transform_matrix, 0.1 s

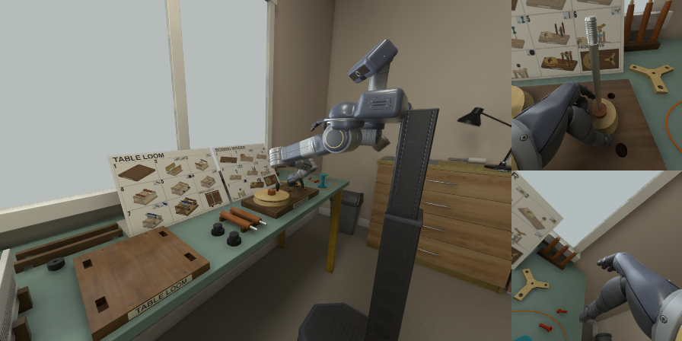R 461 -459 412, 36 -23 -90, 92 -7 38, 96, tips 15 -12 123, 21 106 124, 4 106 125, -13 107 122, -28 104 102. L 483 -199 60, 13 -51 -85, -97 -26 0, 57, tips 15 3 124, 15 -95 125, 6 -44 69, -10 -41 60, -22 -41 54. Base. Camera -133 910 438, 65 -73 -21, -75 -66 0
right matrix: 0.149 0.922 0.358 0.461 0.970 -0.066 -0.234 -0.459 -0.192 0.382 -0.904 0.412; gripper: 0.096; thumb: 0.015 -0.012 0.123; index: 0.021 0.106 0.124; middle: 0.004 0.106 0.125; ring: -0.013 0.107 0.122; little: -0.028 0.104 0.102
left matrix: 0.222 -0.966 0.133 0.483 -0.823 -0.259 -0.506 -0.199 0.523 0.003 -0.852 0.060; gripper: 0.057; thumb: 0.015 0.003 0.124; index: 0.015 -0.095 0.125; middle: 0.006 -0.044 0.069; ring: -0.010 -0.041 0.060; little: -0.022 -0.041 0.054
base: 0.000 0.000 0.000

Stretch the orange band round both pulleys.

left matrix: 0.222 -0.966 0.133 0.481 -0.823 -0.258 -0.506 -0.196 0.524 0.003 -0.852 0.066; thumb: 0.015 0.002 0.125; index: 0.015 -0.096 0.125; middle: 0.006 -0.044 0.074; ring: -0.010 -0.041 0.065; little: -0.021 -0.039 0.059
